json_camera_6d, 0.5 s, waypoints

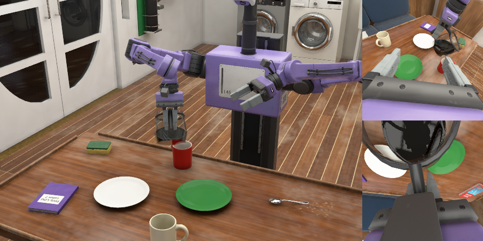R -37 21 1561, 3 99 17, 100 -4 4, 20. L 202 -67 1515, -87 49 -3, -23 -36 91, 94. Camera 897, -2 -91 -41
{"right": {"position": [-0.037, 0.021, 1.561], "rotation": [-0.042, -0.167, 0.985, 0.999, -0.041, 0.035], "gripper": 0.020}, "left": {"position": [0.202, -0.067, 1.515], "rotation": [-0.431, -0.797, -0.424, -0.229, -0.358, 0.905], "gripper": 0.094}}

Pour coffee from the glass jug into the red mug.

{"right": {"position": [0.039, 0.056, 1.540], "rotation": [-0.216, -0.013, 0.976, 0.970, -0.119, 0.213], "gripper": 0.000}, "left": {"position": [0.203, -0.068, 1.516], "rotation": [-0.430, -0.797, -0.423, -0.228, -0.358, 0.905], "gripper": 0.094}}
